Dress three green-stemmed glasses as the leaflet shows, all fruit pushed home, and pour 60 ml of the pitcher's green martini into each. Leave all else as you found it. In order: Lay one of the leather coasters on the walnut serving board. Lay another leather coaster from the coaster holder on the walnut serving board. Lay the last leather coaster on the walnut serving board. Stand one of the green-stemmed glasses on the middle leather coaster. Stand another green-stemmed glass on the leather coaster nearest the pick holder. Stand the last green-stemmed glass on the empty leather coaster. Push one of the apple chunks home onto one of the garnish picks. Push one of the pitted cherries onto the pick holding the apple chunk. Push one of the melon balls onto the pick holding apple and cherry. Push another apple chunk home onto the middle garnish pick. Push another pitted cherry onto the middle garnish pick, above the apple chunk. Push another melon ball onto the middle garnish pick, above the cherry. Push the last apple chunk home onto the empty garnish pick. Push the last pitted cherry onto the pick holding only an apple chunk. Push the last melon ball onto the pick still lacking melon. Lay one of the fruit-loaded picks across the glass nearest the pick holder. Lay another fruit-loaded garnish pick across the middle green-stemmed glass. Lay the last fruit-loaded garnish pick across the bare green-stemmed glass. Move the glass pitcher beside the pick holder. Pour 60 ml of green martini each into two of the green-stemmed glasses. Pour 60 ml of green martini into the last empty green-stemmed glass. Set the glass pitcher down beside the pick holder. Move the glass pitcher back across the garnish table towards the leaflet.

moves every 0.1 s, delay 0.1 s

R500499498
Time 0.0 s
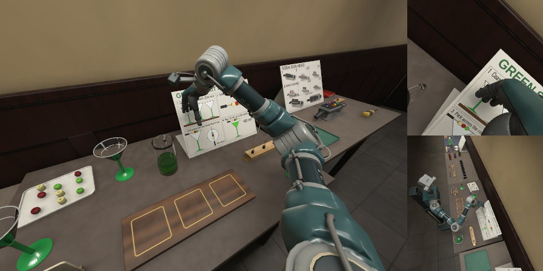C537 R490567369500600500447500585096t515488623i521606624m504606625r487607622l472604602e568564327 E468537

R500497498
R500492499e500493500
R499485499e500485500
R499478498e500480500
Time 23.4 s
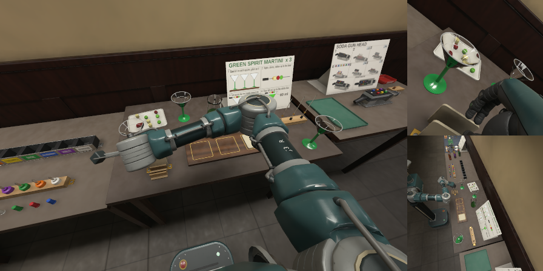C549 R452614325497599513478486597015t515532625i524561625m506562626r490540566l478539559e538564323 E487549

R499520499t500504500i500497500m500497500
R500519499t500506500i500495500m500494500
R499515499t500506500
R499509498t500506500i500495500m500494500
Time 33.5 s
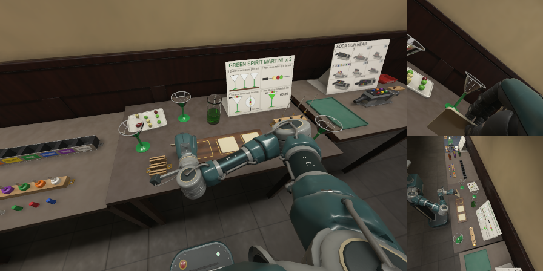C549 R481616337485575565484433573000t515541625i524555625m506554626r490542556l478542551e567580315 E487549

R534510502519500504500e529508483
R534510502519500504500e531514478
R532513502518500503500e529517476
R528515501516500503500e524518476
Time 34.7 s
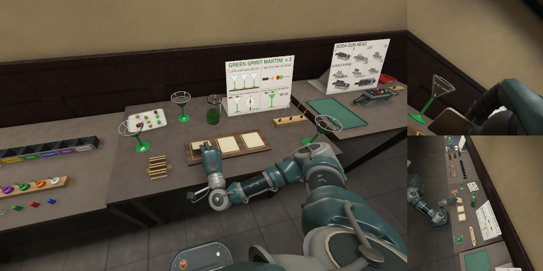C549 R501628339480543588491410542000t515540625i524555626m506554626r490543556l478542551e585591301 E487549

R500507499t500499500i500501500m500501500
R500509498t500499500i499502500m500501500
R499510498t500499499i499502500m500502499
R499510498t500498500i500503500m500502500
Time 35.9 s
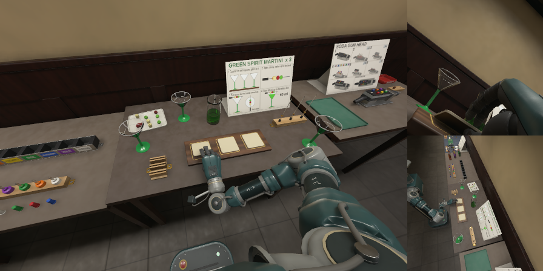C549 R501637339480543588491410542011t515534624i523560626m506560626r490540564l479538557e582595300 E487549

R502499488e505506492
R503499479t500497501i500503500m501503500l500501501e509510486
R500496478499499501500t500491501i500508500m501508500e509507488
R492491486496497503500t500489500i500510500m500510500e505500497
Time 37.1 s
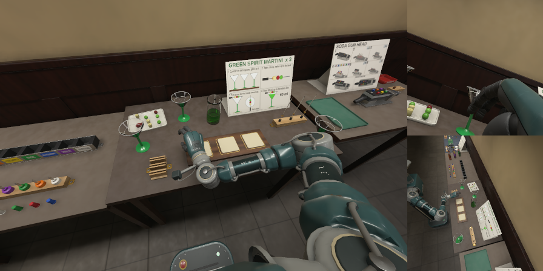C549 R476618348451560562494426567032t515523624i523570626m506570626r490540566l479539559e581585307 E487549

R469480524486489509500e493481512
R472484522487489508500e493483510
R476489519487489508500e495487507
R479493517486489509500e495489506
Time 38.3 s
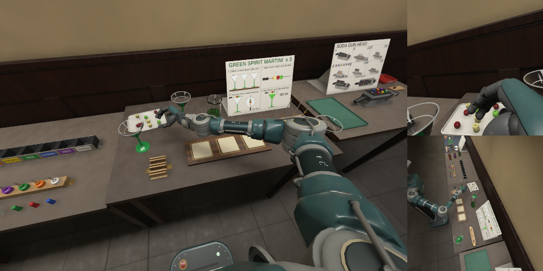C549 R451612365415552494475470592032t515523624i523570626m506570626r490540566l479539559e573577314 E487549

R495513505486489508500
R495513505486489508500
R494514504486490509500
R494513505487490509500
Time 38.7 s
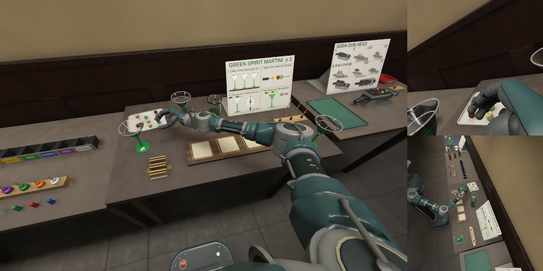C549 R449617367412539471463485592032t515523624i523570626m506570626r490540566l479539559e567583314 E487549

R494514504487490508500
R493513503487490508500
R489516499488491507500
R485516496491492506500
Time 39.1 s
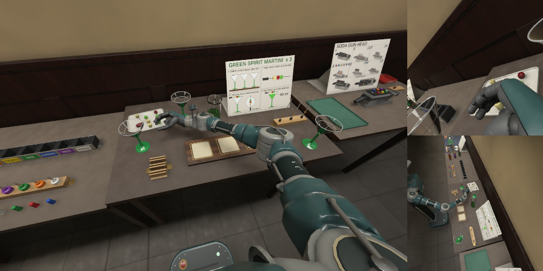C549 R447622368414521453451497587032t515523624i523570626m506570626r490540566l479539559e556588314 E487549

R481516490495495503500
R480515487
R486509490
hold
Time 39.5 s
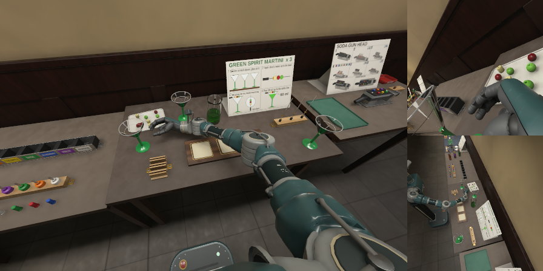C549 R440628364417514446446500584032t515523624i523570626m506570626r490540566l479539559e545593313 E487549

hold
hold
R492502494t500502500i500498500m500499499
R485504489t500505500i500497500m500497499r500500499
R480504485t500502500r500500499
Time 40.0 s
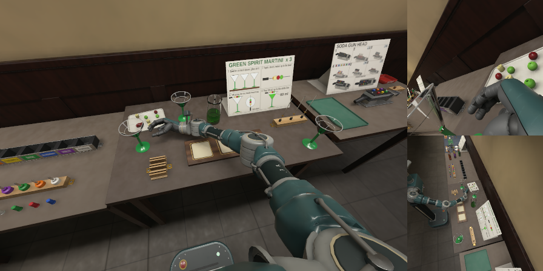C549 R438629364416514447446500584032t515523624i523570626m506570626r490540566l479539559e543594313 E487549

R481503486t500501500m500499500r500500499
R481502486t500505499i500496499m500497499r500500499l500500499
R483501488t500501500i500499500m501500500r500500501l500500501
R484500489t500504499i500497499m500498499r500500499l500500499
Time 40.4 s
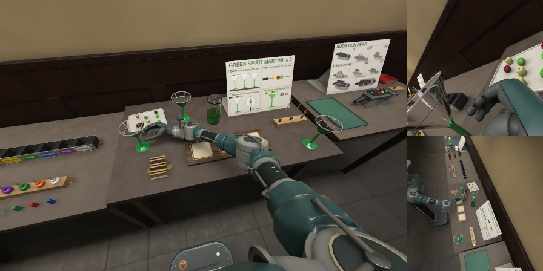C549 R431630359417514447446500584025t515527624i523567625m506567625r490540565l479539559e540596312 E487549

R486499490t500499501i500501501m500500501r500500501l500500501
R490499493t500502500i500499500
Rt500506499i500497500m500498500r500500498l500500499
Rt500499500i500501500m500499500r500500501l501500500
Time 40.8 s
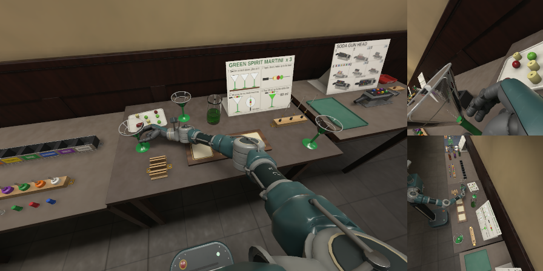C549 R425630355417514447446500584023t515529624i524566626m506567625r490540566l479539559e538597311 E487549

Rt500500501i500498500m500498500r500500501
Rt500502501i500496500m500496500l500500501
hold
Rt500505500i500495500m500495500
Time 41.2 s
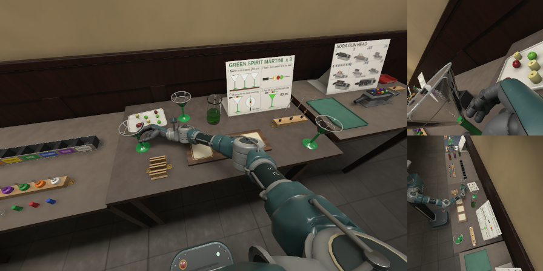C549 R425630355417514447446500584018t515531625i524563625m506564625r490540566l479539559e537597311 E487549

Rt500501500i500495500m500496500
Ri500495500m500496500
Ri500495500m500495500
Ri500500499
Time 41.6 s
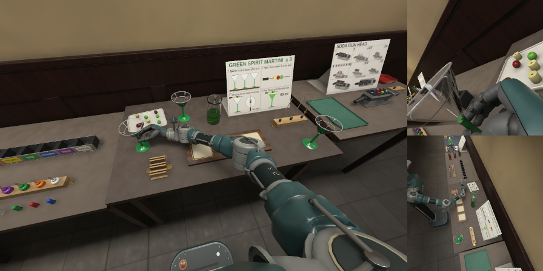C549 R425631355417514447446500584010t515533625i524557626m506558625r490540566l478539560e538597311 E487549

Rm500495500
Rt500504499i500497499m500500499
Rt500509498i499495500m500498499r500500498l501500499
Rt501513496i499493498m500496497r500500497l501500497
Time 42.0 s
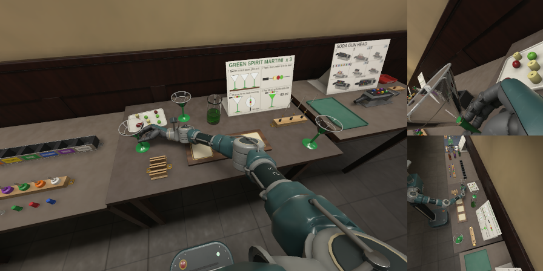C549 R425630355417514447446500584009t515532625i524556625m506555626r490540566l478539560e538597311 E487549

Rt501513496i498493498m500495498
Rt501513496m499494497r500500497l501500497
Ri498493498r500500497l501500497
Rr500500497
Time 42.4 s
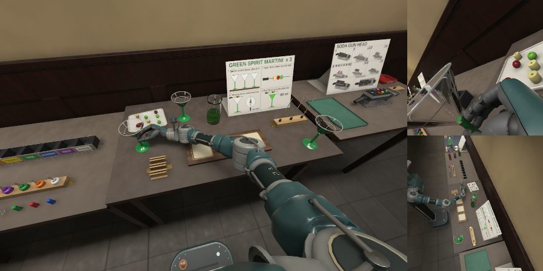C549 R425630355417514447446500584006t515534624i524555626m506555625r490540563l479539557e538597311 E487549

Ri499492497m500495498r500500497l500500498
R500498498r500500497l500500498
R500488498
R502476498500501500500r500501498l500501498
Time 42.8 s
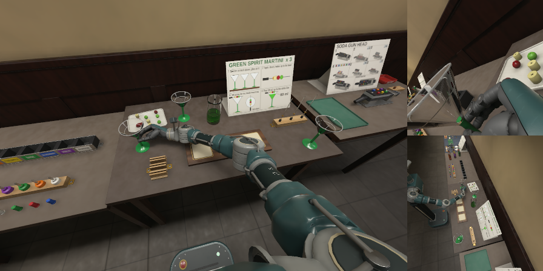C549 R425630355417514447446500584006t515534625i524555626m506555625r490540559l479539554e538596311 E487549

R511470498500503500500
R524472498500505500500
R539479498500509500500t503513496r499501499l500501499
R548485497500511501500
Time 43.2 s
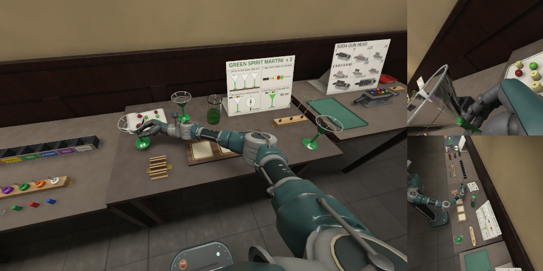C549 R430621355414514450450500586006t514534624i524554626m506556625r490541558l479540552e549592313 E487549

R554492496500512500500
R554495496500512500500r500501499l500501500
R554497496500513500500
R554498496500512501500
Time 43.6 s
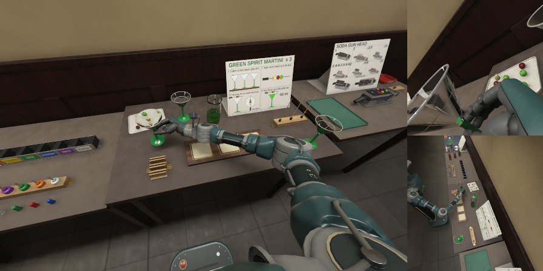C549 R451616355407514466465500594006t515534625i524554626m506556625r490541557l478541551e572593307 E487549

R555499496500512501500
R555499496500512500500
R554500496500513500500
R554499497501513500500
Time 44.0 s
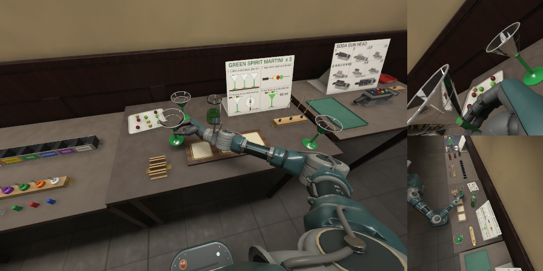C549 R474616355403514483483501599006t515534625i524554626m506556625r490542556l478542551e590596292 E487549

R554500496500512501500
R554500496500512501500
R554500496500512501500
R554500497500513500500
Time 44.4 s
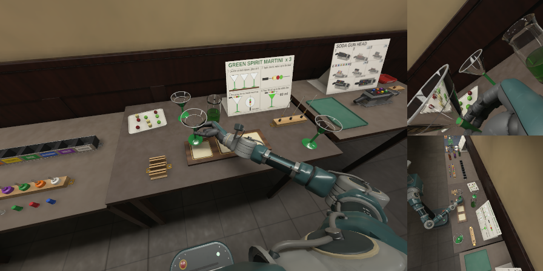C549 R496616355401514501501500600006t515534625i524554626m506556625r490542556l478542551e603599275 E487549

R554500497500513500500t504512496r500501499
R553500496500513500500
R551501496501512501500
R546503497501511501500
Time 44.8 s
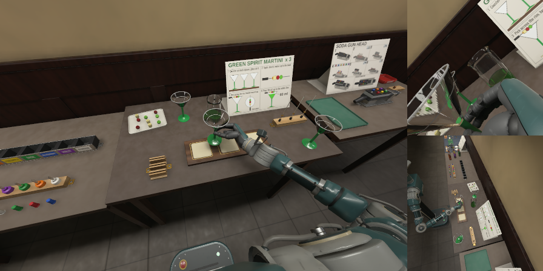C549 R519616354403515519519500598006t515534624i524554626m506555625r490543556l478542551e610599257 E487549

R531510498500508501500
R515515499
R504512500
hold
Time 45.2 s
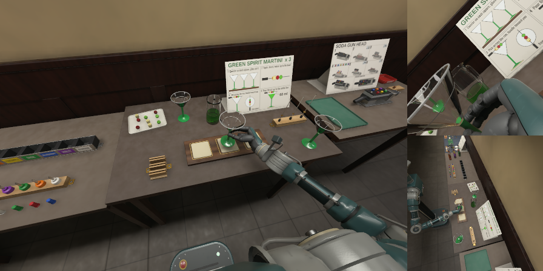C549 R532619354405514529530500595006t515534624i524554626m506555625r490543556l478542551e610601247 E487549

R499500499500501500500
hold
hold
R499502501496500500500
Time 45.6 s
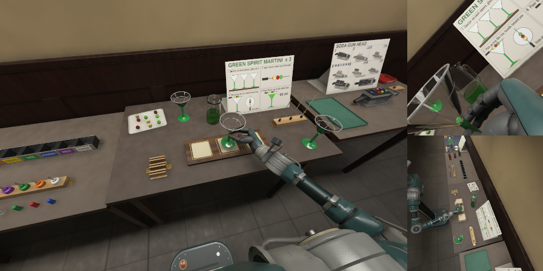C549 R533621354406514530531500595006t515534624i524554626m506555625r490543556l478542551e610602246 E487549

R499505502493500501500
R499504502494500501500
hold
Rt503512497i498492497
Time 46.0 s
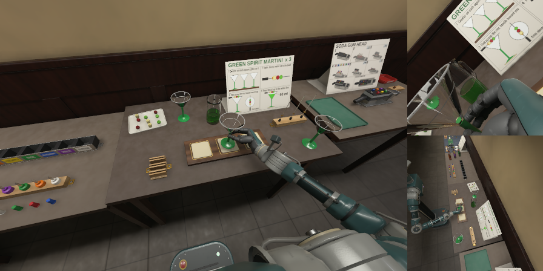C549 R533622355406515529531507595006t515534624i524554626m506555625r490543556l478542551e611599249 E487549

hold
hold
hold
R499501499
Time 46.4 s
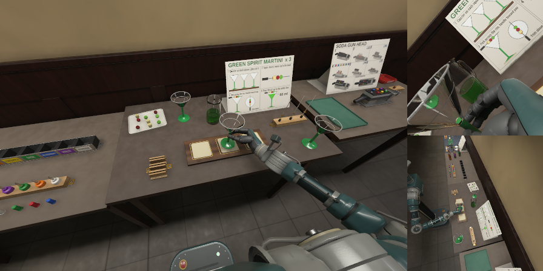C549 R533622355406515529530507595006t515534625i524554625m506555625r490543556l478542551e611599249 E487549

R499503499
R499504499
R499504499
R499504499
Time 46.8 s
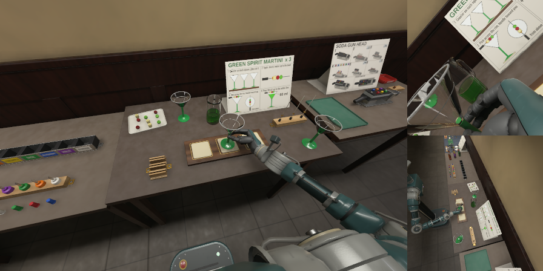C549 R533624355406515529531507595006t515534625i524554625m506555625r490543556l478542551e611600249 E487549

R499505498
R500505498
R500506499
R499499499
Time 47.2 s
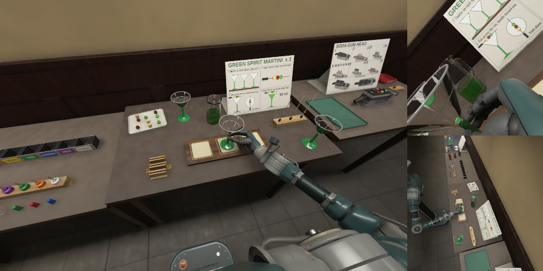C549 R532626355405515529530507595006t516534625i524554625m506555625r490543556l478542551e610601249 E487549

hold
R499498499
hold
hold
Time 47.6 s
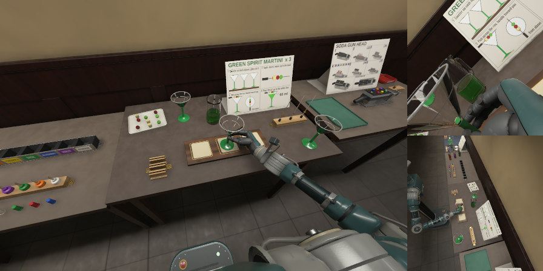C549 R532626355406515529530507595006t516533625i524554625m506555625r490543556l478542551e610601249 E487549

hold
Rt501509498i498494498m500497499
R500499499t500503499i499498499m500499499
Rt500499500i500501500m500501500
Rm500501500
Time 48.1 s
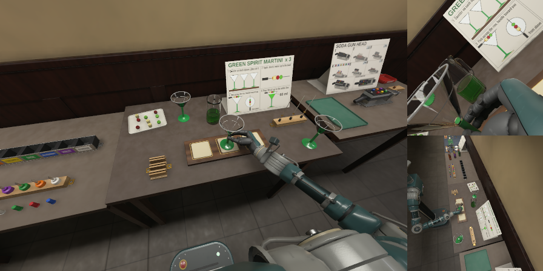C549 R532626355406515529530507595007t516533625i524554626m506555625r490543556l478542551e610601249 E487549

Rt501499500i500502500m500502500
R499499499t501498500i500503500m500503500
Rt500495500i500507500m500507500r500499501l500499501
Rt499494499i500509500m500508500r500499502l500500503
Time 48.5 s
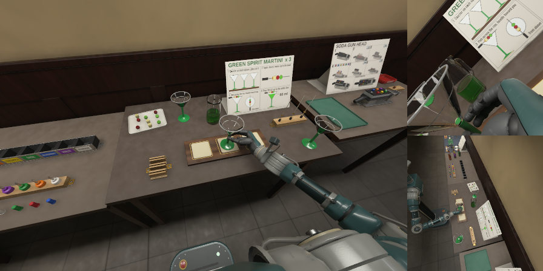C549 R533625355406515529530507595012t516530625i524557625m506558625r490543556l478542551e610601249 E487549

Rt499498499r500498506l501498505
Rr500499504l500499503
Rr500497504l501498505
Rr500498503
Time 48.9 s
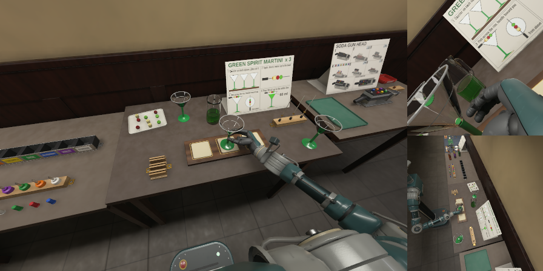C549 R533625355406515529530507595023t515527624i524565625m506565625r490541561l478540556e610600249 E487549

Rr500499503
Rl500500502
Rr500501501l500500501
R501499498t500497500i500504500m500503500r500501501
R512498495t500495500i500505500m500505500r500501501
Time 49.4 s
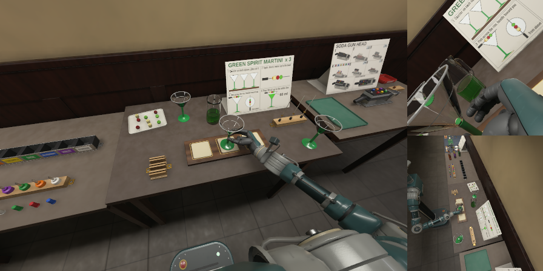C549 R533625355406515529530507595023t515527624i524565625m506566625r490539564l478539560e610600249 E487549

R526496491t500496500r500501502
R539495486r500500501
R545495483i500501500
R547495482500501500500
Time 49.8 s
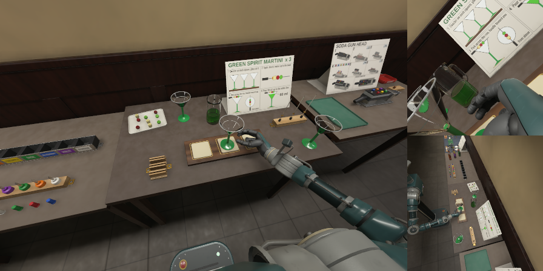C549 R545624352406516529531507595032t515523624i524570626m506570625r490540566l479539560e615594244 E487549

R548496482501502500500
R550497480501504500500
R552499478501506500500
R552499477501508500500e499492465
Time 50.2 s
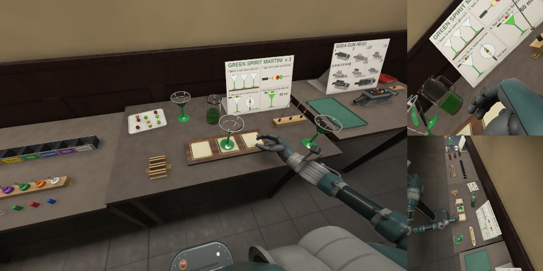C549 R565623344407516533535507594032t515523624i524571626m506570625r490540566l479539560e619584234 E487549

R552500477502508500500
R552500478502508500500
R552500480501508500500
R552500483501509500500
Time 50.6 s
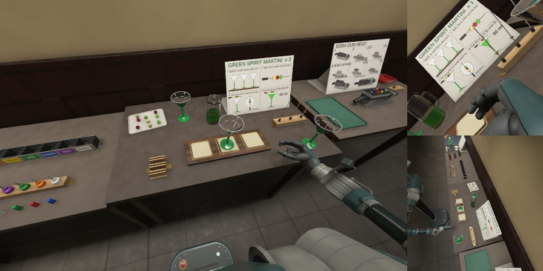C549 R587623336412516544545505589032t515523624i524571626m506570625r490540566l479539560e619580221 E487549

R552501486501509500500
R552500490501508500500e496504492
R552500494501508500500e496509497
R552500499502508500500
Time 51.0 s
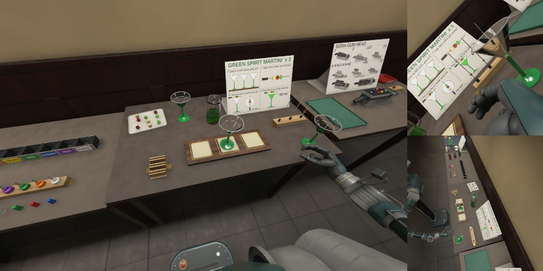C549 R609623332417515554555504583032t515523624i524571626m506570625r490540566l479539560e618579215 E487549

R551501503501508499500
R552499508501508499500
R552499512501509499500
R552500514502509500500
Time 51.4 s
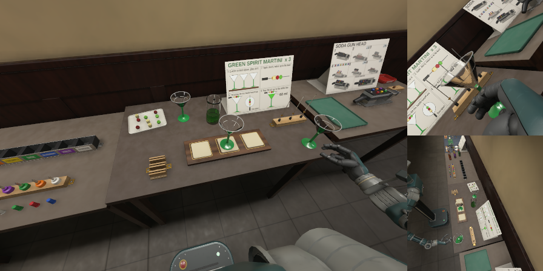C549 R631623334424515563564502577032t515523624i524571626m506570625r490540566l479539560e618581219 E487549

R550501515501508500500
R540503517501507500500
R527506520501506499500
R506510521500504499500
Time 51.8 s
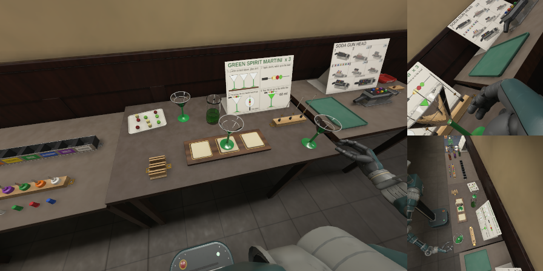C549 R651625341431513571572500569033t515523624i524571626m506570625r490540566l479539560e619583231 E487549

R491512519
R488509511
R494503504500501500500
hold
